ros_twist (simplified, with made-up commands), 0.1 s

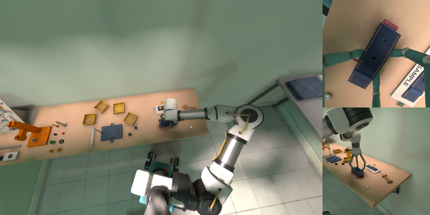R 458 23 50, -1 0 -100, 93 36 0, 54, tips 0 -34 199, 28 16 199, -29 17 199. Base. Camera 148 9 956, 42 10 -90, 22 -98 0

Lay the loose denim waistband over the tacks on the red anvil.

twist: {linear: {x: -0.001, y: -0.001, z: -0.017}, angular: {x: 0.00, y: 0.00, z: 0.00}}
gripper: {position: 0.053}
thumb: {thumb_x: 0.000, thumb_y: 0.000, thumb_z: 0.000}
index: {index_x: 0.000, index_y: 0.000, index_z: 0.000}
middle: {middle_x: 0.000, middle_y: 0.000, middle_z: 0.000}
cmd_vel: {linear: {x: 0.000, y: 0.000}, angular: {z: 0.00}}
